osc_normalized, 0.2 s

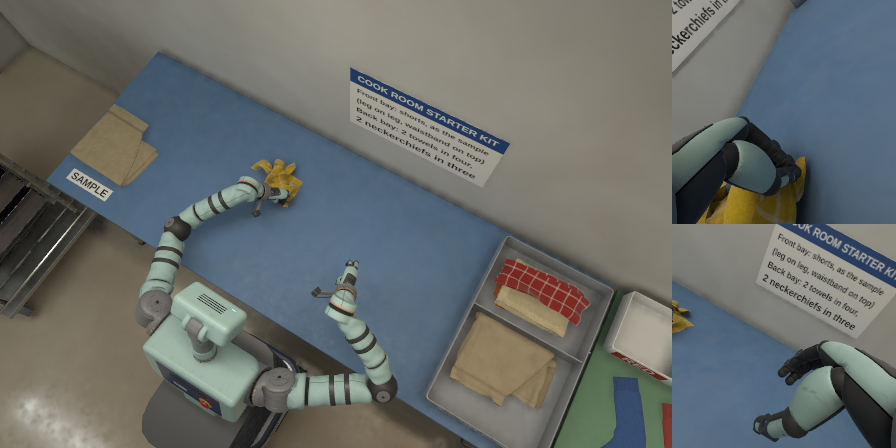R 520 -228 232, 15 33 -93, 99 -6 13, 48, tips 13 9 105, 18 70 105, 3 70 105. L 687 134 28, 2 -2 -100, -76 65 -3, 0, tips 10 -36 103, 17 -34 102, 3 -42 106. Base. Camera 203 -425 1707, 28 19 -94, 51 -86 -2

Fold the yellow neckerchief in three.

[-0.002, 0.000, 0.001, 0.000, 0.000, 0.000, -0.20, 0.000, 0.000, 0.000, 0.000, 0.000, 0.000, 0.000, 0.000, 0.000, -0.003, 0.000, 0.103, 0.000, 0.000, 0.000, 1.00, 0.000, 0.000, 0.000, 0.000, 0.000, 0.000, -0.001, 0.006, -0.003, 0.000, 0.000, 0.000]
